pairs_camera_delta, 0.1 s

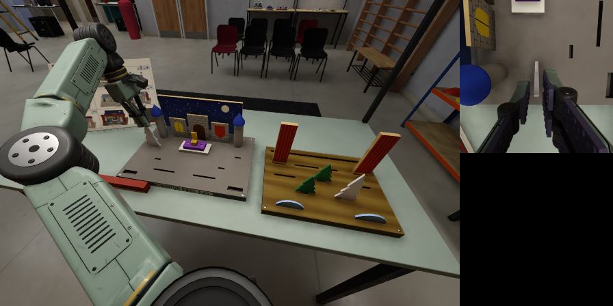R -302 -115 624, 20 74 65, -19 68 -71, 14. Base. Camera 468, 0 -72 -69

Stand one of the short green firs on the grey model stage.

position x=+27 y=-19 z=-29 rotation rx=+0.0 ry=-0.3 rz=+0.4 grip=+7 | base forward=+0 left=+0 turn_left=+0.0
